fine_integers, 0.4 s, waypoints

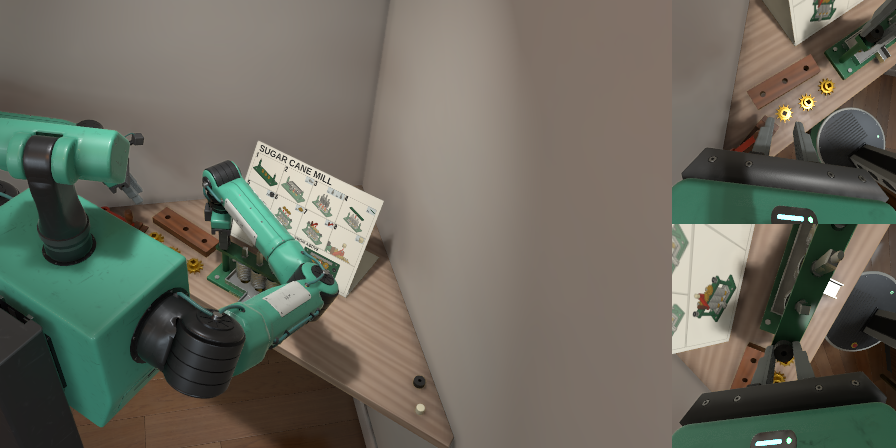R 555 113 127, 0 0 -100, -85 -53 1, 26. L 515 368 171, 29 -30 -91, -71 -71 0, 29. Base. Camera -394 -699 1443, 63 33 -71, 54 -84 8
55504,11334,12749,27404,-15232,-28,2606,51514,36760,17144,26928,-11171,5901,2871,0,0,0

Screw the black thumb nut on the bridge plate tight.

55638,11116,12848,30277,-8359,-115,3706,51535,36762,17129,26934,-11175,5894,2871,1,1,-3
